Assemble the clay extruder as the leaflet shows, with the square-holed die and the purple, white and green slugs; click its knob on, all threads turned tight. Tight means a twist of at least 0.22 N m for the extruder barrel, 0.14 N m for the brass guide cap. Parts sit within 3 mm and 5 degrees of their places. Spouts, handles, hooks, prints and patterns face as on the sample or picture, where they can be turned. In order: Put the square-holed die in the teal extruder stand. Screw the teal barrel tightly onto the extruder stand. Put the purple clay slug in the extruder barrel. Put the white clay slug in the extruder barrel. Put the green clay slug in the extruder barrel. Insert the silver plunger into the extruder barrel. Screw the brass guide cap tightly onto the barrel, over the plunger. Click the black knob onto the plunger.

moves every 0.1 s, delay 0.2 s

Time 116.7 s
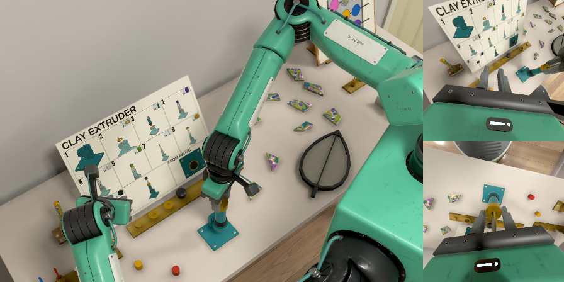C551 R506776424500600500439501421037e552684496 L445749411508571570599500489020e475748294

R502499499499554501500e500500500
R502499499499554501500
R501499499499554500500
R501499499499552500500e500500500
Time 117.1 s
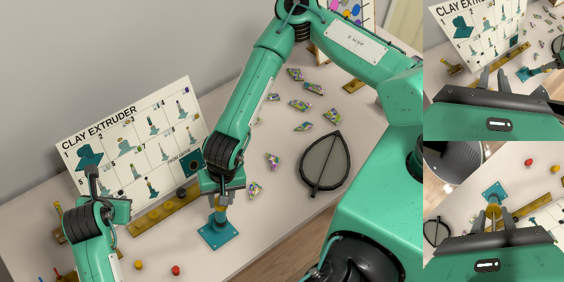C551 R506776424501600500400501490037e552683496 L445749411508571570599500489020e475748294

R501499500500545501500
R501499500500536500500
R501499500500527500500
R501499500500519501500
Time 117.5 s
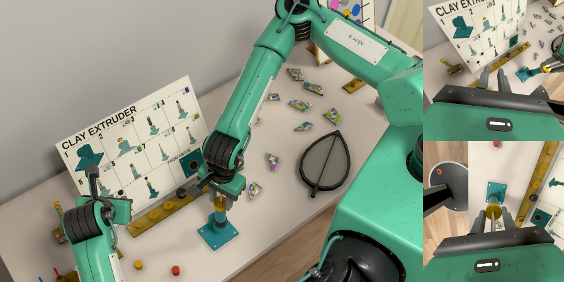C551 R507776424501600500421500561037e552683496 L446749411508571570599500489020e475748294

R502499500500510501500
R502499500500504500500
hold
hold
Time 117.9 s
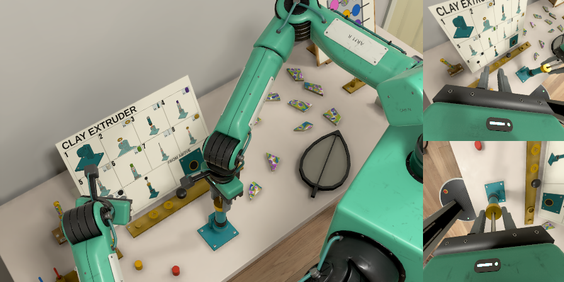C551 R506776424500600500441500581037e552683496 L445749411508571570599500489020e475748294

R502499500500501500513
hold
hold
hold
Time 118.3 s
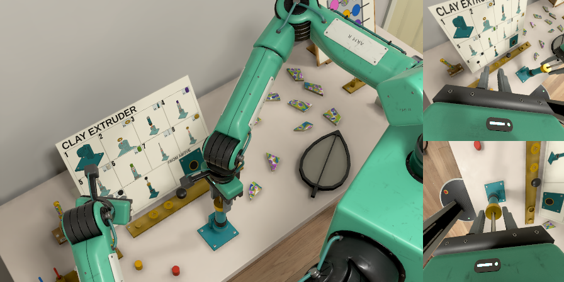C551 R506776424500600500442500581040e552683496 L445749411508571570599500489020e475748294

hold
hold
R502493500
R502484500
R501471500
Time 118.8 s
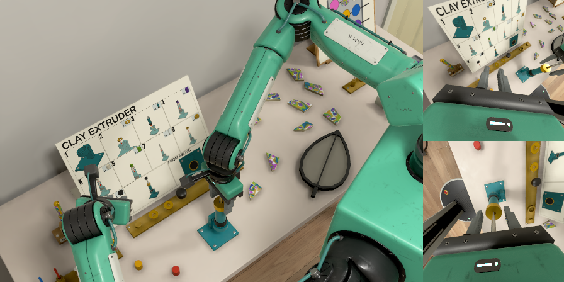C551 R507776424500600500442500582050e552683496 L445749411508571570599500489020e475748294

R501459500
R501451501e509472501
R500451503e511472502
R494460509500499500500
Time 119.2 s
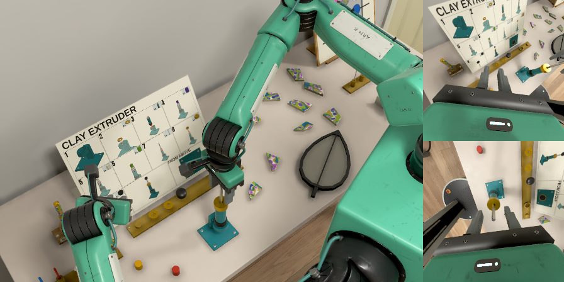C551 R506764424500600500442500582050e554676497 L445749411508571570599500489020e475748294

R487473516
R478492526500499500500
R472509533500498500500
R472524535
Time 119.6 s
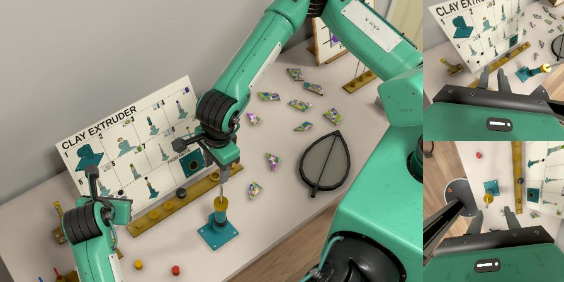C551 R502747429500600500441500581050e559667498 L446749411508571570599500489020e475748294

R474533532500499500500
R477539528500498500500
R480543524e492528499
R483547521501499501500e492527497
